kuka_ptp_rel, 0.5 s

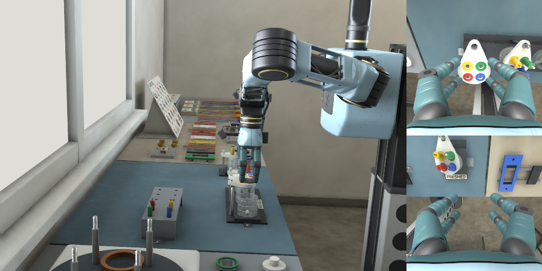R joints 109 100 -110 135 -93 91 -60, 319 -355 972, 0 0 -100, 9 -100 0, 55, tips 18 -35 131, 19 35 131, -19 36 131, -19 -35 131. L joints 111 38 -121 130 -89 71 3, 333 132 927, 0 9 -100, 10 -99 -9, 43, tips 19 29 131, 19 -30 131, -19 -29 131, -19 29 131. Torso joints 715. Base. Camera 325 1374 1313, 11 -97 -22, -99 -12 3

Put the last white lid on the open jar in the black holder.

R: PTP_REL {A1 0.12, A2 0.08, A3 0.16, A4 0.19, A5 0.13, A6 0.23, A7 0.11}
R: GRIP(54.8)
L: PTP_REL {A1 0.27, A2 -0.78, A3 -1.68, A4 -0.06, A5 -0.62, A6 -1.67, A7 -0.16}
L: GRIP(28.2)
SET_torso({t1 -0.9})
